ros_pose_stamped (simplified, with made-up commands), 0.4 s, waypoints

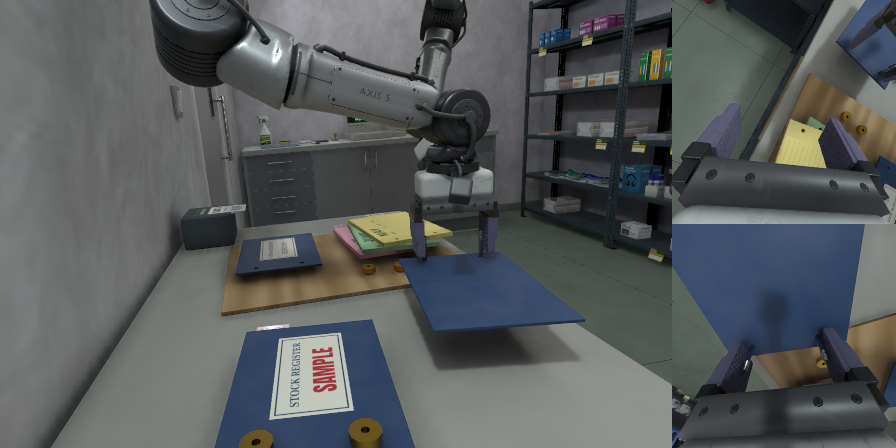R 250 54 934, 0 0 -100, -27 -96 0, 85. L 57 184 978, 65 6 -76, 22 -97 12, 94. Base. Camera 749 -249 1119, -94 25 -25, 28 96 -7
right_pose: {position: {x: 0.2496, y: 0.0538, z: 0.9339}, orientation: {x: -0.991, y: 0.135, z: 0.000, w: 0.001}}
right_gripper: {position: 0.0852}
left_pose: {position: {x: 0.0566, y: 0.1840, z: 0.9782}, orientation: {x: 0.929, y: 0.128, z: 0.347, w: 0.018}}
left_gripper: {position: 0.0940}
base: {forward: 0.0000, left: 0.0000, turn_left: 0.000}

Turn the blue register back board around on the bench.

right_pose: {position: {x: 0.2749, y: 0.0487, z: 0.9359}, orientation: {x: -0.938, y: 0.347, z: -0.002, w: 0.000}}
right_gripper: {position: 0.0797}
left_pose: {position: {x: 0.0565, y: 0.1839, z: 0.9782}, orientation: {x: 0.929, y: 0.128, z: 0.346, w: 0.017}}
base: {forward: -0.0001, left: 0.0000, turn_left: 0.000}
